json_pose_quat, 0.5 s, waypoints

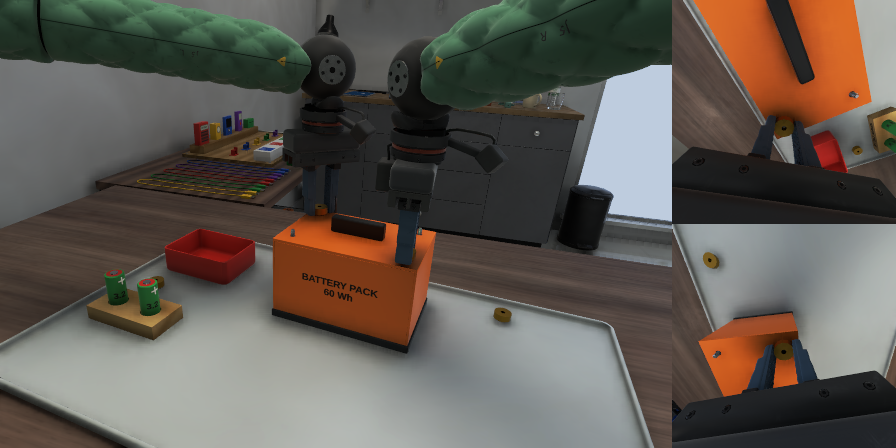R 838 -176 152, 0 1 -100, -99 -12 0, 24. L 932 -12 152, 0 0 -100, -78 62 0, 24. Camera 333 -270 389, 86 33 -38, 38 -93 5
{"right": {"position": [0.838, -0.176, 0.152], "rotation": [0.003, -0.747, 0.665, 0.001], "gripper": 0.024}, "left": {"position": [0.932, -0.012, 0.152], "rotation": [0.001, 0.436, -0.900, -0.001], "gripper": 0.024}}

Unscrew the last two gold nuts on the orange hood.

{"right": {"position": [0.838, -0.176, 0.153], "rotation": [0.001, -0.985, 0.173, 0.001], "gripper": 0.014}, "left": {"rotation": [0.001, 0.843, -0.538, -0.002], "gripper": 0.014}}
